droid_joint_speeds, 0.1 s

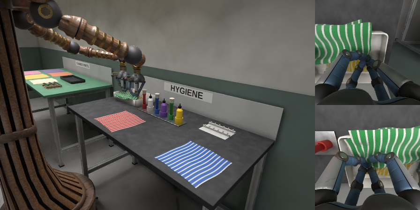R joints 19 65 -89 71 66 -83 9, 756 -25 77, -1 0 -100, 71 71 0, 4, tips 0 -24 173, 24 -4 176, 6 0 179, -2 -8 180. L joints 34 66 -94 79 67 -82 2, 752 164 77, 0 0 -100, -71 71 0, 0, tips 0 3 180, 15 0 172, 4 -11 174, -9 -7 183. Torso joints 463. Base. Camera -206 -1243 529, 66 67 -33, 72 -70 2

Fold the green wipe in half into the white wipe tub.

[-0.19, 0.00, 0.06, -0.43, 0.04, 0.13, -0.23, 1.00, 0.000, 0.000, 0.000, 0.000, 0.000, 0.000, 0.000, 0.000, 0.000, 0.000, 0.000, 0.000, -0.18, 0.09, -0.07, -0.38, 0.16, 0.20, -0.16, 1.00, 0.000, 0.000, 0.000, 0.000, 0.000, 0.000, 0.000, 0.000, 0.000, 0.000, 0.000, 0.000, 0.001, 0.000, 0.000, 0.00]
